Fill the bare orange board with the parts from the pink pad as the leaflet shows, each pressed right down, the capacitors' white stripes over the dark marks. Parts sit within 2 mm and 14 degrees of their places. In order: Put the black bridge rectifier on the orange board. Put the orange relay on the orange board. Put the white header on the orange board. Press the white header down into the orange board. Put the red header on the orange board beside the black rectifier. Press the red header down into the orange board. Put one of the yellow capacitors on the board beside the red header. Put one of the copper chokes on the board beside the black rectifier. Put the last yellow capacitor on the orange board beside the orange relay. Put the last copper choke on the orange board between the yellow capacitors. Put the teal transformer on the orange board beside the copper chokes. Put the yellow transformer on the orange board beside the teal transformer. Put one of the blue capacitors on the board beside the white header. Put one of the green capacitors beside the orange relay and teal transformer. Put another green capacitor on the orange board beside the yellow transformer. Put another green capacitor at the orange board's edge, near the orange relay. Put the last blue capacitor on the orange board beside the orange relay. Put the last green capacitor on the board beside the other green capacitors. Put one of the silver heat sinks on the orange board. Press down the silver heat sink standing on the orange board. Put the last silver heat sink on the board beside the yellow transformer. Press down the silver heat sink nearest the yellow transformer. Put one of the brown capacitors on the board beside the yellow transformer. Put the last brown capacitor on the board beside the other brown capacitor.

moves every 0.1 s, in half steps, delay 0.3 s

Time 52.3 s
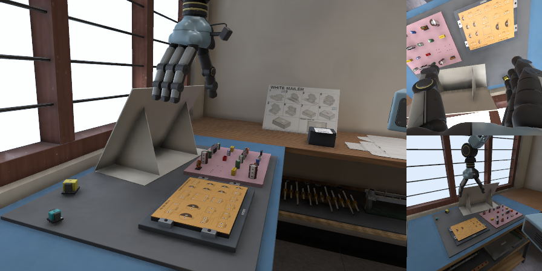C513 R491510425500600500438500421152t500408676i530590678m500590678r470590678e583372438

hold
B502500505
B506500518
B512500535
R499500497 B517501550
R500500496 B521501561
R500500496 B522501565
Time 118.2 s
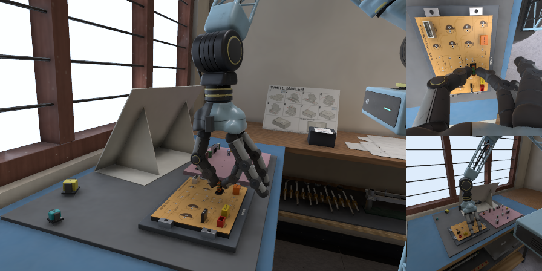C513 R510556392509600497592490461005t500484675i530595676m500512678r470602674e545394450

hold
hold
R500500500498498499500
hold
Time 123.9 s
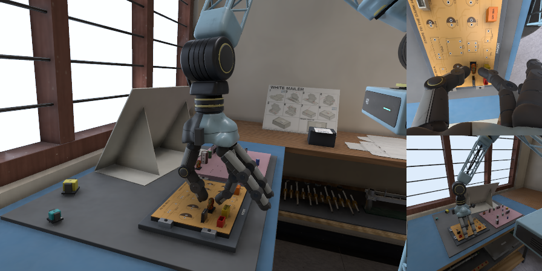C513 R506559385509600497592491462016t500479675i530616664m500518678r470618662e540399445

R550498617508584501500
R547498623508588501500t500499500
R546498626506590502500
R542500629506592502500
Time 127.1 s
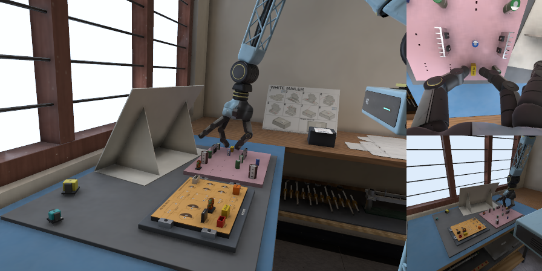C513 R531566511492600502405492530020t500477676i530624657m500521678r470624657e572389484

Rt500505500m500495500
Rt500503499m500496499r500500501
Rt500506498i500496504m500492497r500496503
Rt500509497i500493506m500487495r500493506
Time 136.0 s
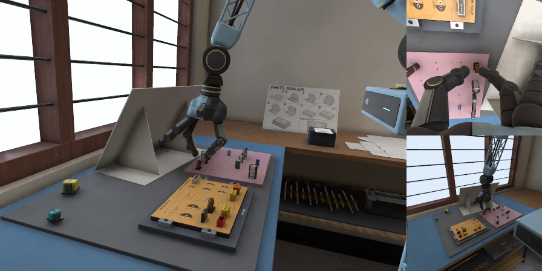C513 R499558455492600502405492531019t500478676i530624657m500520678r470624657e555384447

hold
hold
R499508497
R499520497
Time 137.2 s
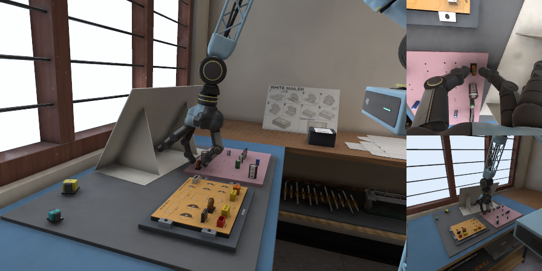C513 R498565457491600502405491531017t500478676i530624657m500519678r470624657e550389449

Rt500505498i500497503m500493497r500496503
Rt500508497i500493506m500488495r500493506
Rt500509497i500493506m500486495r500492506
Ri500492506r500492506
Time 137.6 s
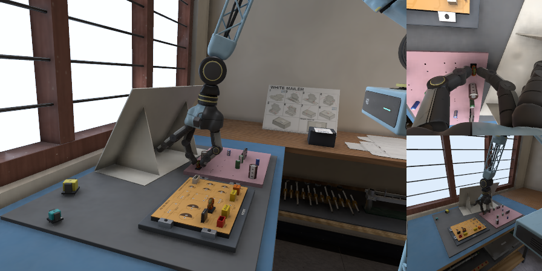C513 R498565457491600502405491531008t500483676i530624657m500514678r470624657e549389449

R500496500i500492506r500492506
R500490500i500492506r500492505
R500482500i500492505m500488495r500492505
R501474498i500492505r500492505
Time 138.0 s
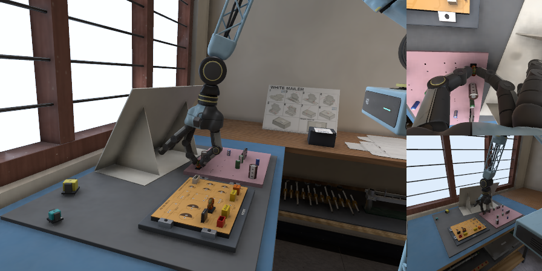C513 R498565457491600502405491531005t500484675i530616665m500512677r470615664e549389449

R505460485r500492505
R511450464i500493504r500492505
R519454430r500491504
R527468403
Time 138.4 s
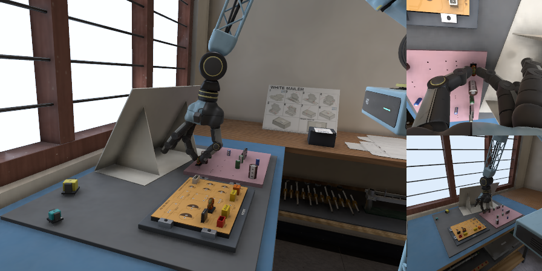C513 R498562456491600502405491531005t500484675i530607671m500512677r470607670e552387449

R530484385i500497501r500495502
R533494379
R533500379i500497501
R533502377i500496501
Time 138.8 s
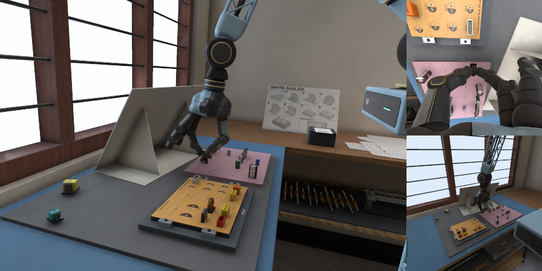C513 R503553441491600502405491531005t500484675i530600674m500512677r470595675e557379439

R533500377501498498500
R532500381
R530504385
R530512391
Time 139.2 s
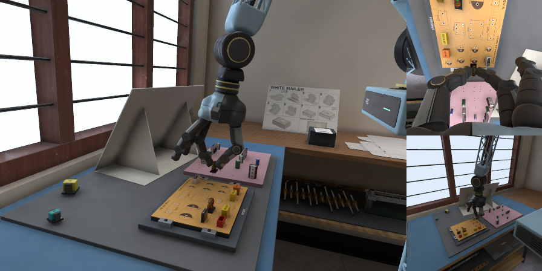C513 R509553416491600503405491531005t500484675i530595676m500512677r470594676e558376420

R525520413
R516528442
R507526473
R502518490
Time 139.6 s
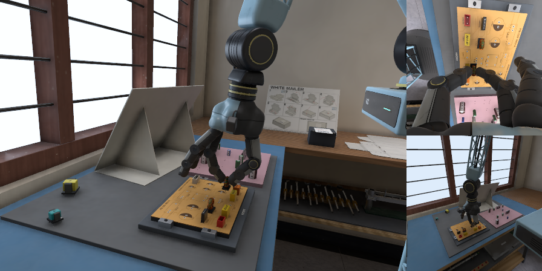C513 R516554393492600503405491531005t500484675i530594676m500512677r470594676e561376401

R501508498
R500502500497500501500
hold
hold
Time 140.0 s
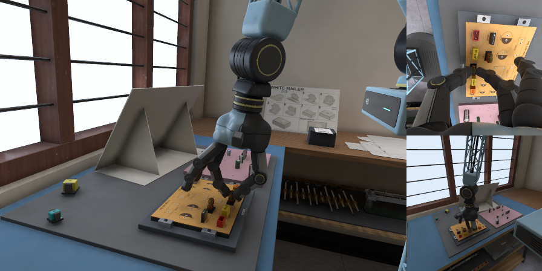C513 R517559388492600503405491531005t500484675i530594676m500512677r470594676e559380393

R499500506
R499502513
hold
hold
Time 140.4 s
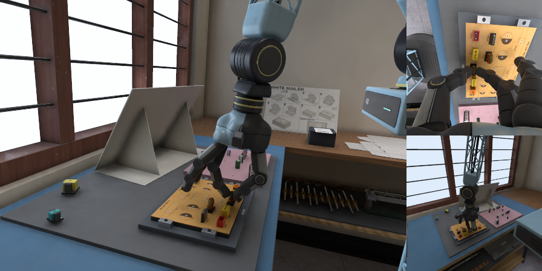C513 R517559388491600502405491531005t500484675i530594676m500512677r470594676e558380394

R500500500
hold
hold
hold
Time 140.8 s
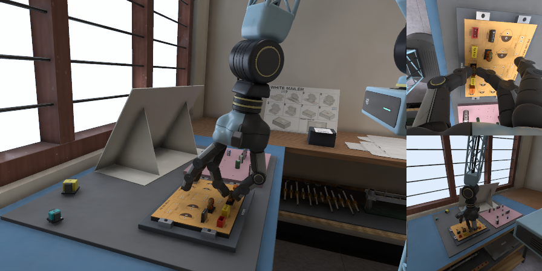C513 R517559389491600502405491531005t500484675i530594676m500512677r470594676e558380395

R499502497502502501500
R498504495
R500504496500502500500
R500504500
R501506503
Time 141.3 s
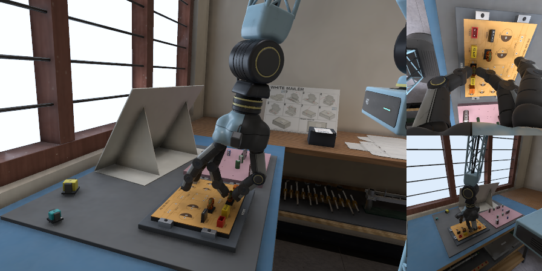C513 R517559390491600503405491531005t500484675i530594676m500512677r470594676e558380394

R500508500
hold
hold
hold
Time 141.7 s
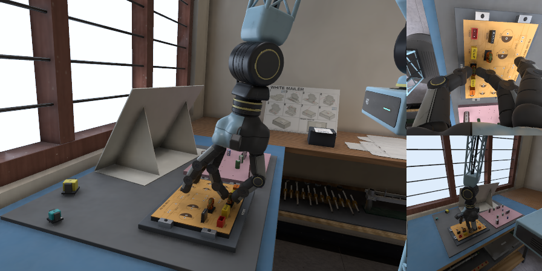C513 R517560389491600503406491532005t500484675i530594676m500512677r470594676e557381393

hold
hold
R500504500
R500508500
R500506500
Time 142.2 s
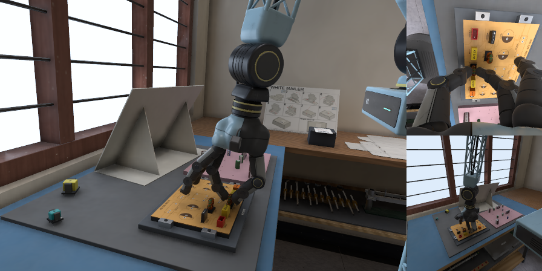C513 R517561389491600503406491532005t500484675i530594676m500512677r470594676e556381393

R502500501t500506498m500491497
Rt500502499m500497499
Rt500499500m500501500
R499500502
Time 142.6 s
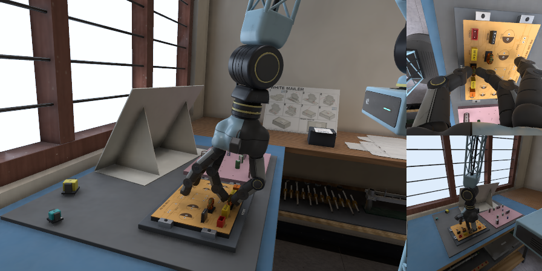C513 R517562389491600503406491532005t500484675i530594676m500512677r470594676e556382393

Rt500499500
Rt500499500m500501500
Rt500497500i500502499m500503500r500502499
Rt500495500m500505500
Rm500504500
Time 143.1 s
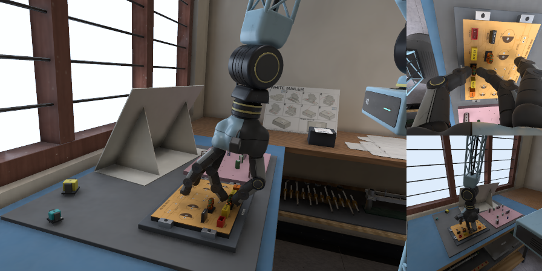C513 R516562389491600503406491532008t500483675i530594676m500514678r470594676e556382393

Rt500498500i500513494m500503500r500513493
R500498500t500499500i500520489r500517491
R502486501i500516490m500501500r500521487
R498472499500502500500i500515489r500517488
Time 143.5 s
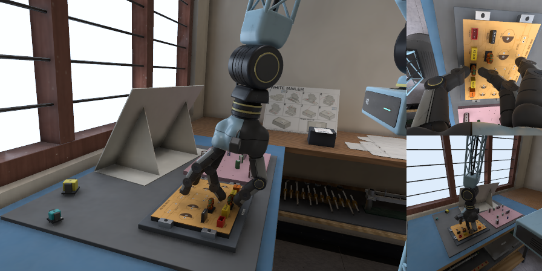C513 R516562389491600503406491532017t500478675i530596675m500519678r470596675e556382393

R484452497498510499500i500511491r500512491
R461440494497524497500t500498500i500508494m500502500
R423444491496544494500t500495500i500505496m500505500r500503497e508488523
R393460486495562491500r500501499
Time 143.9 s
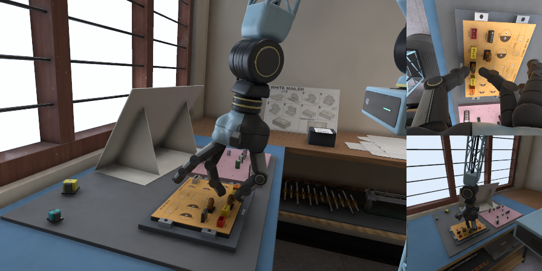C513 R516559389491600503406491532018t500478675i530615664m500520678r470617663e558380394

R372482484494574489500
R366494483494578489500
R366500483496580489500
R364502482498580490500
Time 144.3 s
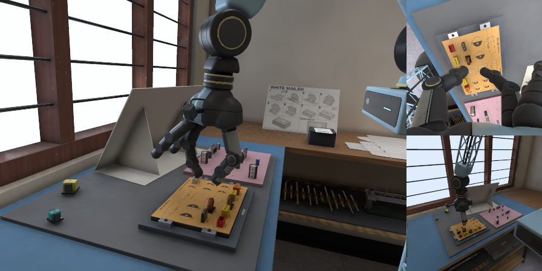C513 R500548387497600502422496563026t500474676i530624657m500524678r470624657e560378397

R365508481500578489500
R366516481502576490500
R375528483504572491500e424606493
R383540484504568491500e421610527
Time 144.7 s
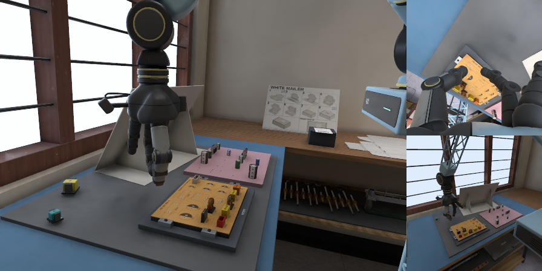C513 R476548383505600499462502593028t500473676i530624657m500525678r470625657e547390392

R392544488504562491500e424612544
R402542490503556493500e432612540
R410538487505552493500e444614533
R425532492504544495500
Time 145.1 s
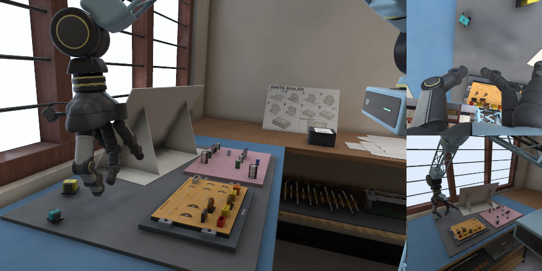C513 R447554379514599498519500598028t500473676i530624657m500525678r470624657e532412389

R441526494503534497500
R468514499501520498500
R487504501
hold
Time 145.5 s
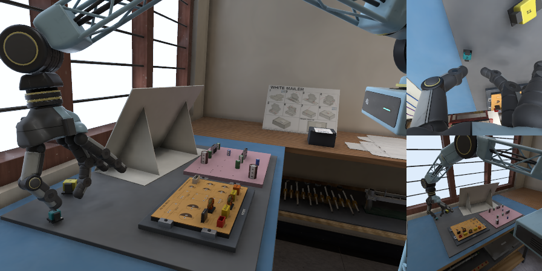C513 R431561377518598496551494586028t500473676i530624657m500525678r470624657e520436395

R501500498
R501500498
hold
hold
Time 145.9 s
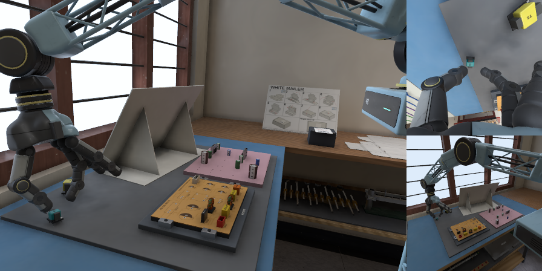C513 R428562377519598495556493582028t500473676i530624657m500525678r470624657e517443395

R502498501
hold
hold
R500498500
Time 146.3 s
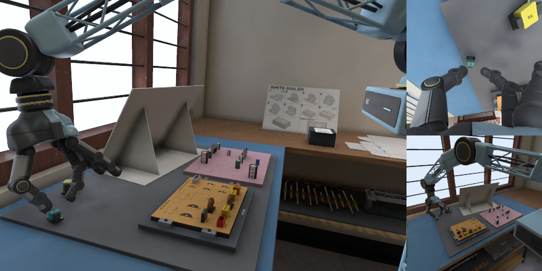C513 R428563377519598495556493582028t500473676i530624657m500525678r470624657e517443395

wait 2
R490502498501498503500
R482508497501496503500
R486516498500496500500
R496522500
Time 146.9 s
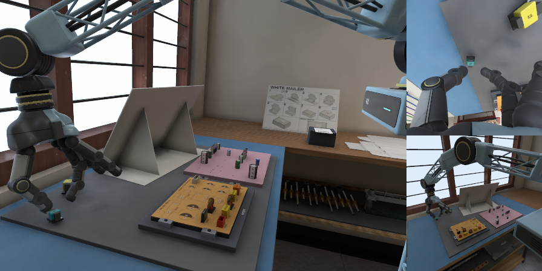C513 R428562377519598495556493582028t500473676i530624657m500525678r470624657e518443395

R499520502
R500518500
R500516500
R500510500t500501500m500499500
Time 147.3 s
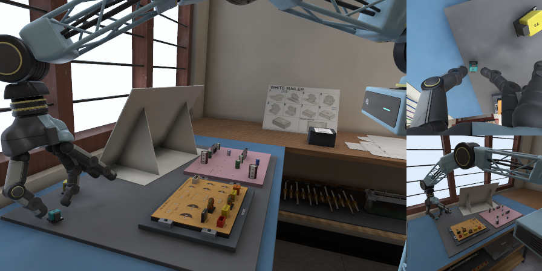C513 R425566376518598496554493584028t500473676i530624657m500525678r470624657e516448395

Rt500504500m500496500
hold
Rt500504500m500496500
Rt500504500m500496500
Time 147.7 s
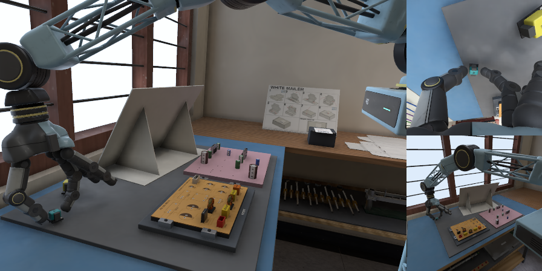C513 R425568376518598496554493584028t500473676i530624657m500525678r470624657e516450395

Rt500502500i500499501m500496499r500499501
Ri500501500m500499500r500500499
Rt500502499i500500501m500497499r500499500
Rt500505498i500495504m500491497r500496504
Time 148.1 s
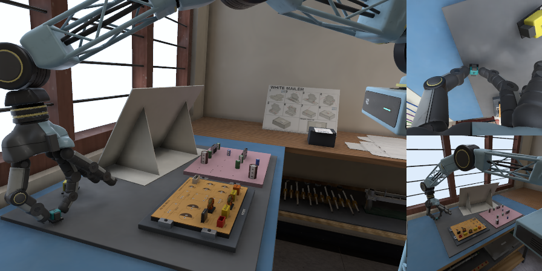C513 R425568376518598496554493584018t500478676i530624657m500520678r470624657e516450395

Rt500509497i500492506m500486495r500495505
Ri500492506r500492506
R502496501t500509497i500492506r500492507
R502490501i500492506m500487495r500492506
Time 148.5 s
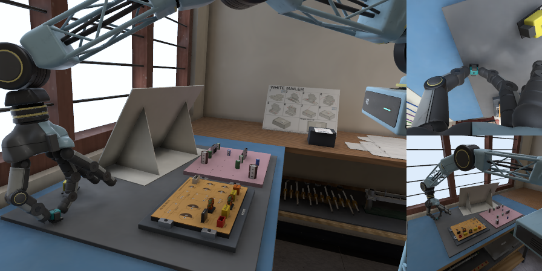C513 R425568376518598496554493584016t500479675i530621660m500518677r470623659e516450395

R500482500i500492505r500495503
R502474501500498500500i500492505r500496503
R508460501497488501500i500492505r500496503
R515450505495474502500i500492505r500495503
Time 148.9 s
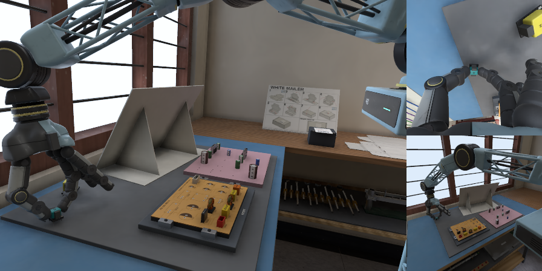C513 R425567376518598496554494584015t500479675i530612667m500517677r470611668e516449395

R529452508489452504500i500492504r500499501
R545468513487430505500i500492504
R553482514484418506500i500494503r500499500
R555492515484412506500r500499500
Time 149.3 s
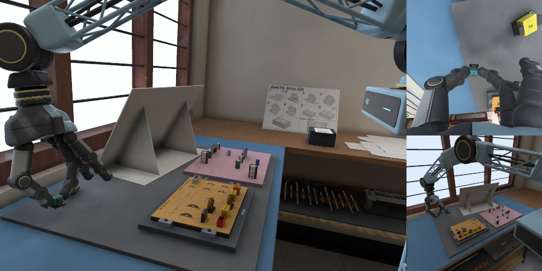C513 R427559377517598496544496590015t500479675i530602673m500517677r470605672e518442396

R553498514484412506500
R555500515484412506500r500496502e517450557
R555498515483412508500r500494503
R554498517485410509500
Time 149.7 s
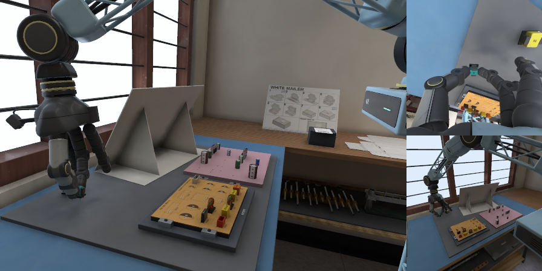C513 R438556379515599494487508599015t500479675i530595676m500517677r470605672e522426402

R555498515485410509500r500495502
R555500513485412509500r500496502
R554500517485412509500r500496502
R554498517487412510500
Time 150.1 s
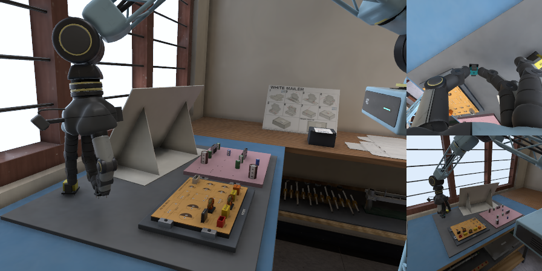C513 R448556382513599493430514570015t500479675i530595676m500517677r470600674e525416413

R555498515487412510500e518478569
R555500513487412510500e517484571
R554500517489410510500e518486569
R555500515488410512500
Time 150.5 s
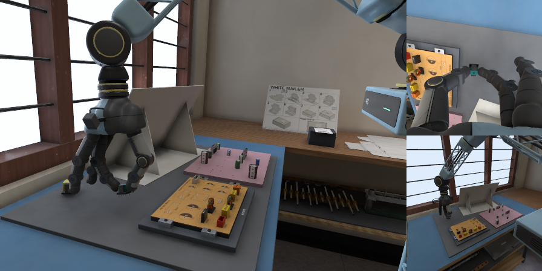C513 R459556385511599491402512514015t500479675i530595676m500517677r470596676e529410425

R555500515488412512500
R554500517489412510500
R553500514491412511500
R554500512490412513500
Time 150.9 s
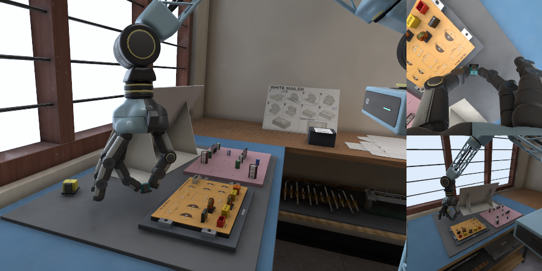C513 R471556388509599489413502452015t500479675i530595676m500517677r470596676e533406439

R555500515489412515500
R556500518492412514500e523504569
R555500515492412514500
R555500513492412514500
